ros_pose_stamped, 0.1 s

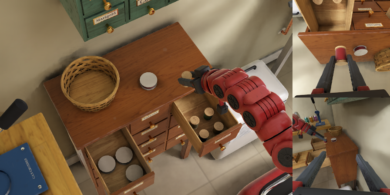R 587 -25 999, 23 93 -29, 93 -29 -20, 80. L 535 352 886, 64 5 -76, -8 100 1, 30. Camera 67 774 1932, 40 -24 -89, -49 -87 1
right_pose: {position: {x: 0.5873, y: -0.0254, z: 0.9985}, orientation: {x: -0.681, y: -0.425, z: -0.428, w: 0.415}}
right_gripper: {position: 0.0800}
left_pose: {position: {x: 0.5352, y: 0.3520, z: 0.8863}, orientation: {x: -0.036, y: 0.939, z: 0.016, w: 0.343}}
left_gripper: {position: 0.0305}

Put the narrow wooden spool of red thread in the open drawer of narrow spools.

right_pose: {position: {x: 0.5871, y: -0.0254, z: 0.9985}, orientation: {x: -0.682, y: -0.426, z: -0.427, w: 0.414}}
left_pose: {position: {x: 0.4796, y: 0.3268, z: 0.8645}, orientation: {x: -0.013, y: 0.943, z: 0.000, w: 0.332}}
left_gripper: {position: 0.0003}
